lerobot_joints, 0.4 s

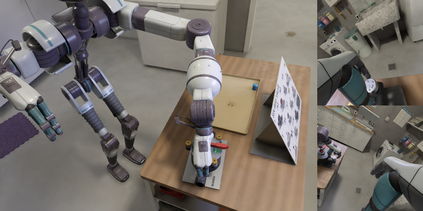R joints 104 94 -43 126 -88 88 -146, 496 -455 1293, 0 0 -100, 100 0 0, 119, tips 21 -14 152, 30 130 154, 6 130 155. L joints 107 19 -95 77 77 -44 13, 835 -128 903, 0 0 -100, -64 77 0, 30, tips 22 -23 153, 22 -92 155, 9 -54 87. Torso joints 464. Base. Camera 1124 -569 1795, -52 49 -69, 76 64 -12
{"right_j1.pos": 103.7, "right_j2.pos": 94.1, "right_j3.pos": -42.7, "right_j4.pos": 126.4, "right_j5.pos": -87.9, "right_j6.pos": 87.6, "right_j7.pos": -146.4, "right_grip.pos": 100, "right_thumb_x.pos": 21.3, "right_thumb_y.pos": -13.6, "right_thumb_z.pos": 151.9, "right_index_x.pos": 29.9, "right_index_y.pos": 129.6, "right_index_z.pos": 153.6, "right_middle_x.pos": 5.8, "right_middle_y.pos": 130.3, "right_middle_z.pos": 154.5, "left_j1.pos": 106.7, "left_j2.pos": 18.7, "left_j3.pos": -95.3, "left_j4.pos": 77.1, "left_j5.pos": 76.8, "left_j6.pos": -44.4, "left_j7.pos": 12.8, "left_grip.pos": 25, "left_thumb_x.pos": 22.0, "left_thumb_y.pos": -22.7, "left_thumb_z.pos": 153.4, "left_index_x.pos": 21.7, "left_index_y.pos": -92.3, "left_index_z.pos": 154.7, "left_middle_x.pos": 8.9, "left_middle_y.pos": -54.0, "left_middle_z.pos": 87.4, "t1.pos": 464.3, "forward.pos": 0.0, "left.pos": 0.0, "turn_left.pos": 0.0}

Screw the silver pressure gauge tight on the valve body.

{"right_j1.pos": 103.7, "right_j2.pos": 94.2, "right_j3.pos": -42.7, "right_j4.pos": 126.4, "right_j5.pos": -87.9, "right_j6.pos": 87.6, "right_j7.pos": -146.4, "right_grip.pos": 100, "right_thumb_x.pos": 21.2, "right_thumb_y.pos": -13.5, "right_thumb_z.pos": 151.9, "right_index_x.pos": 30.0, "right_index_y.pos": 129.5, "right_index_z.pos": 153.6, "right_middle_x.pos": 5.7, "right_middle_y.pos": 130.2, "right_middle_z.pos": 154.5, "left_j1.pos": 107.7, "left_j2.pos": 16.8, "left_j3.pos": -97.3, "left_j4.pos": 82.6, "left_j5.pos": 52.8, "left_j6.pos": -57.4, "left_j7.pos": 59.7, "left_grip.pos": 26, "left_thumb_x.pos": 20.9, "left_thumb_y.pos": -22.6, "left_thumb_z.pos": 153.4, "left_index_x.pos": 21.3, "left_index_y.pos": -92.1, "left_index_z.pos": 154.7, "left_middle_x.pos": 8.9, "left_middle_y.pos": -54.0, "left_middle_z.pos": 92.3, "t1.pos": 464.2, "forward.pos": -0.1, "left.pos": 0.1, "turn_left.pos": 0.0}
